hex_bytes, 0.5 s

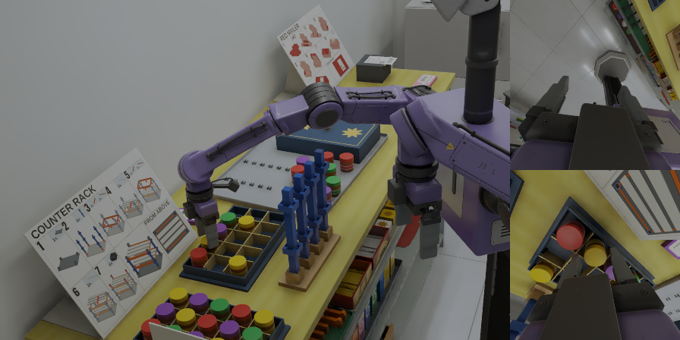R -226 967 1379, 0 100 0, -46 0 89, 56. L 210 688 934, 0 100 0, -21 0 98, 94. Base. Camera 1035, -5 49 87, 99 11 0

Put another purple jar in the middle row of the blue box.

3E3A2D6607EF7F07E0606800800800800800800000800800800
